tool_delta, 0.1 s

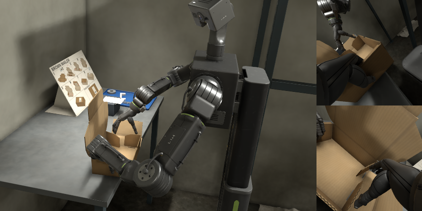R -101 761 1431, 8 99 -14, -100 9 0, 81, tips 13 -11 103, 18 89 104, 4 90 105, -11 90 102, -23 87 86. L -127 810 1190, 3 100 8, -27 9 -96, 4, tips 13 -30 104, 19 -47 104, 4 -45 105, -11 -43 102, -23 -43 91. Base. Camera 1699, 3 39 92, 100 -7 0

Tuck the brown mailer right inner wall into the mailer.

R479499465500500500500t500500500i500500500m500500500r500500500l500501500 L500500500500500500496t502469484i498515493m500511494r501504498l501501499
